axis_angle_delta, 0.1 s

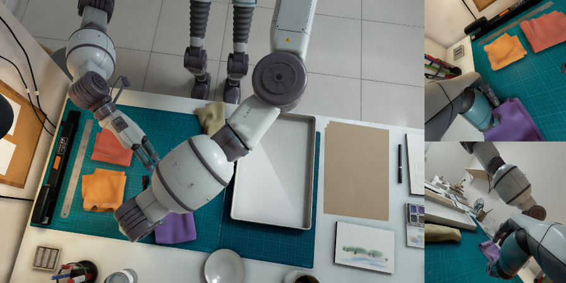R 667 -135 118, 36 37 -86, 59 62 52, 50, tips 21 23 153, 30 93 155, 6 93 155. L 852 -97 39, -4 46 -89, -25 86 45, 19, tips 21 -38 153, 30 -78 155, 6 -78 155. Base. Camera 871 78 1038, -29 -3 -96, -14 99 1

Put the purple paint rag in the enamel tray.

right position: 0.0 0.0 0.0; gripper: 5.0; thumb: 0.0 0.0 0.0; index: 0.0 0.0 0.0; middle: 0.0 0.0 0.0
left position: 0.2 -0.8 0.1; rotation: -0.36 -0.74 -0.57 4.4; gripper: 2.0; thumb: 0.0 0.1 0.0; index: 0.0 0.0 0.0; middle: 0.0 0.0 0.0
base: 0.0 0.0 0.0
